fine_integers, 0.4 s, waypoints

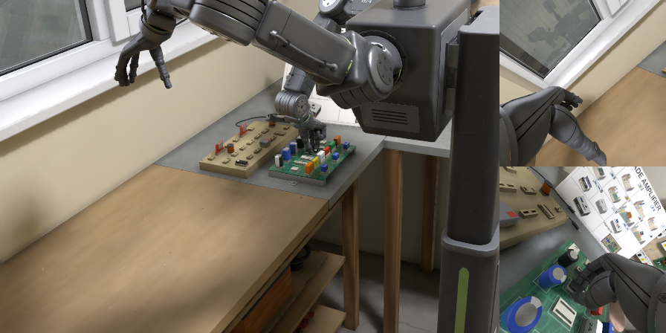R 409 -277 39, -12 -1 -99, 2 -100 1, 10, tips 12 27 104, 19 50 105, 6 49 105, -8 36 49, -18 34 44. L 502 267 416, 0 0 -100, -100 0 0, 81, tips 13 10 103, 18 -89 104, 3 -90 105, -11 -90 102, -24 -88 86. Base. Camera -308 1170 796, 49 -75 -44, -86 -51 -9
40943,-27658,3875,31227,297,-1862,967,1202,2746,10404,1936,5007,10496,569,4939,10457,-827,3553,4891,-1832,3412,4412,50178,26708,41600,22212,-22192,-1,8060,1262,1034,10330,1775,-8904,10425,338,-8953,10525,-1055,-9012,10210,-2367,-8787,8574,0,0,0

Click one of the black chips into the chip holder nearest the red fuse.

41007,-27570,3996,31271,294,-1866,1480,1195,2449,10446,1943,5341,10510,556,5237,10526,-831,3562,4881,-1787,3415,4491,50256,26685,41589,22205,-22185,-9,8060,1260,1034,10330,1775,-8904,10426,338,-8953,10525,-1056,-9012,10210,-2368,-8787,8574,5,15,3
